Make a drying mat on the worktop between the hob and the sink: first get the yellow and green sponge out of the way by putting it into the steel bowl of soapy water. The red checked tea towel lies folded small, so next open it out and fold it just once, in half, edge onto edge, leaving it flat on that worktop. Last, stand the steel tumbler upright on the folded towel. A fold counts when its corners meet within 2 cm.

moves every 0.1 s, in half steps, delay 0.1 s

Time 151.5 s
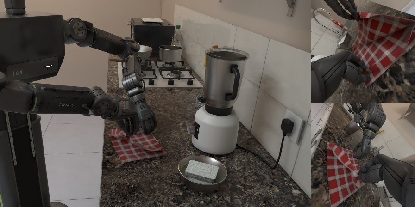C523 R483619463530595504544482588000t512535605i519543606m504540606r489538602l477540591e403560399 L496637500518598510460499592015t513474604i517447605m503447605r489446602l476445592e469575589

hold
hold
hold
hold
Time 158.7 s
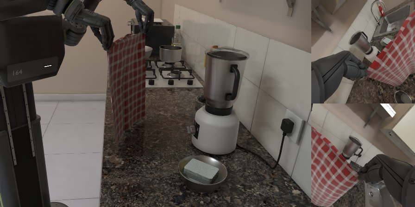C523 R467543457529595509596471494000t512536605i519543606m504540606r489538602l477540591e388521393 L491543530504600500414504551000t513465606i518455606m504459605r489461602l476460591e428510606

hold
hold
hold
hold
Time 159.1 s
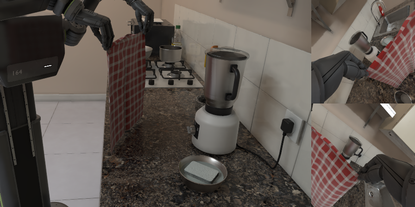C523 R466543457529595509595471494000t512536605i519543606m504540606r489538602l477540591e388521393 L491543530504600500414504551000t513465606i518455606m504459605r489461602l476460591e428510606

L496498499
hold
hold
hold
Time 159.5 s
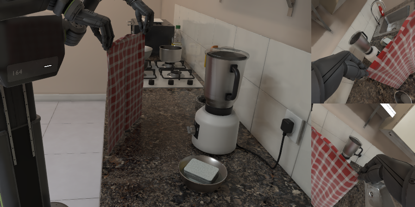C523 R466543457529595509596471494000t512536605i519543606m504540606r489538602l477540591e388521393 L491543530504600500414504551000t513465606i518455606m504459605r489461602l476460591e428510606

hold
hold
hold
hold
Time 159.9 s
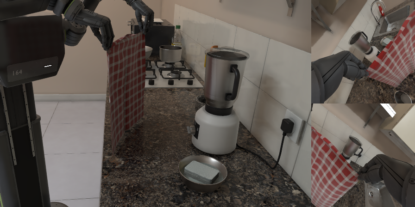C523 R466543457529595509596471494000t512536605i519543606m504540606r489538602l477540591e388521393 L491543530504600500414504551000t513465606i518455606m504459605r489461602l476460591e428510606

hold
hold
hold
hold
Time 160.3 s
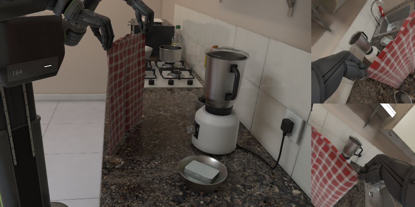C523 R466543457529595509595471494000t512536605i519543606m504540606r489538602l477540591e388521393 L490543530504600500414504551000t513465606i518455606m504459605r489461602l476460591e428510606

hold
hold
hold
hold
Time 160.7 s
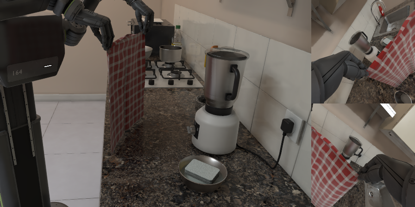C523 R466543457529595509596471494000t512536605i519543606m504540606r489538602l477540591e388521393 L491543530504600500414504551000t513465606i518455606m504459605r489461602l476460591e428510606

hold
hold
hold
hold
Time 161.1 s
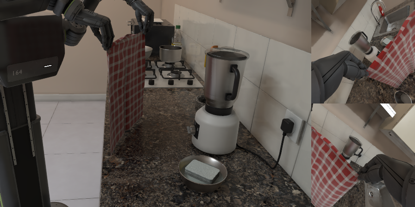C523 R466543457529595509596471494000t512536605i519543606m504540606r489538602l477540591e388521393 L491543530504600500414504551000t513465606i518455606m504459605r489461602l476460591e428510606

hold
hold
R515518494500502498500 L513516494496498497500
R534536488499504496500 L534536488493496495500
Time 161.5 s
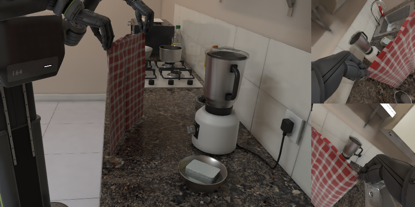C523 R467543457530595509595471494000t512536605i519543606m504540606r489538602l477540591e388521393 L491543530504600500414504551000t513465606i518455606m504459605r489461602l476460591e428510606

R557556479497506496500 L557554481491494493500
R574564475497508494500 L574564477487494490500
R584566473497510494500 L584566473485494488500
R589564471497510492500e544540518 L589564471485492488500
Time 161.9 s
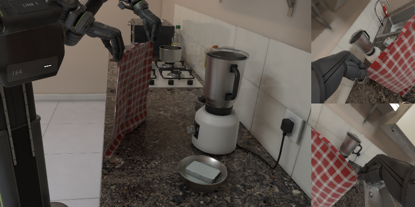C523 R477552454532595506594469491000t512536605i519543606m504540606r489538602l477540591e392526393 L501552527508600494413510548000t513465606i518455606m504459605r489461602l476460591e434510605

R589564471497510492500e544540520 L589562471484492486500
R589566469497510492500e545542524 L589564471484492486500
R587568469495512491500 L586568473484492486500
R587570471495512491500 L586570473483492488500
